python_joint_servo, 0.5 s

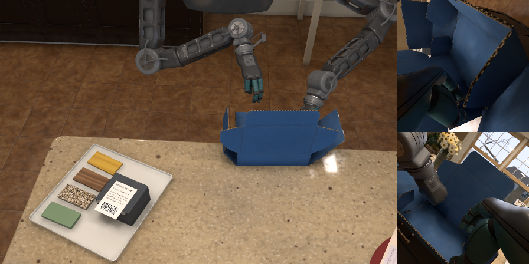R joints 26 9 -76 125 -19 -97 56, 343 104 142, 27 4 -96, 92 29 27, 52, tips 15 13 124, 23 80 125, 7 80 125, -10 40 66. L joints 13 70 -46 121 25 -29 -30, 491 278 54, 69 28 -67, -23 96 16, 0, tips 11 -39 123, 21 -52 125, 6 -50 124, -10 -43 56. Torso joints 485. Base. Camera 1453 26 1150, -67 -7 -74, -8 100 -2
right.servo_j([0.454, 0.154, -1.329, 2.180, -0.337, -1.700, 0.978])
right.gripper.move(0.052)
right.move_thumb(0.015, 0.013, 0.124)
right.move_index(0.023, 0.080, 0.125)
right.move_middle(0.007, 0.080, 0.125)
right.move_ring(-0.010, 0.040, 0.066)
left.servo_j([0.230, 1.222, -0.808, 2.105, 0.432, -0.507, -0.517])
left.gripper.move(0.000)
left.move_thumb(0.011, -0.039, 0.123)
left.move_index(0.021, -0.052, 0.125)
left.move_middle(0.006, -0.050, 0.124)
left.move_ring(-0.010, -0.043, 0.056)
torso.move(0.485)
base.move(0.000, 0.000, 0.000)

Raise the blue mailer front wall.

right.servo_j([0.382, -0.005, -1.424, 1.863, -0.557, -1.703, 1.227])
right.gripper.move(0.053)
right.move_index(0.024, 0.080, 0.125)
right.move_ring(-0.010, 0.041, 0.066)
left.servo_j([0.233, 1.214, -0.816, 2.092, 0.439, -0.509, -0.525])
left.move_thumb(0.012, -0.075, 0.103)
left.move_index(0.020, -0.035, 0.116)
left.move_middle(0.004, -0.031, 0.112)
